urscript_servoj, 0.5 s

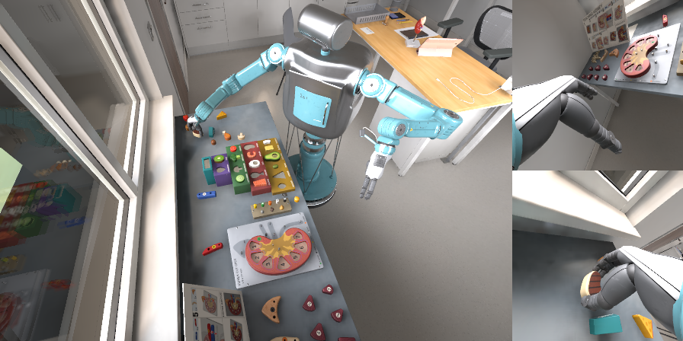R joints 44 47 -29 84 17 -108 100, 506 -504 53, 0 0 -100, -6 -100 0, 52, tips 15 12 125, 24 80 126, 6 79 125. L joints 42 82 -18 125 64 -83 52, 459 406 243, 0 0 -100, -96 -26 0, 96, tips 15 12 123, 21 -106 124, 4 -106 125. Torso joints 270. Base. Camera 1118 420 1032, -47 -39 -79, -60 80 -4
servoj([0.7677, 0.8146, -0.5134, 1.4673, 0.3042, -1.8779, 1.7458]) # right
rq_move(117) # right
set_thumb([0.015, 0.012, 0.125]) # right
set_index([0.024, 0.080, 0.126]) # right
set_middle([0.006, 0.079, 0.125]) # right
servoj([0.7262, 1.4339, -0.3166, 2.1764, 1.1120, -1.4421, 0.9000]) # left
rq_move(0) # left
set_thumb([0.015, 0.012, 0.123]) # left
set_index([0.021, -0.106, 0.124]) # left
set_middle([0.004, -0.106, 0.125]) # left
set_torso([0.270])
set_base([0.000, 0.000, 0.0000])

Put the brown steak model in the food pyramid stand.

servoj([0.6086, 1.0408, -0.5087, 1.8988, 0.4783, -1.6711, 1.4586]) # right
rq_move(157) # right
set_thumb([0.016, 0.023, 0.124]) # right
set_index([0.024, 0.075, 0.125]) # right
set_middle([0.006, 0.072, 0.124]) # right
servoj([0.7280, 1.4343, -0.3155, 2.1767, 1.1136, -1.4438, 0.8996]) # left
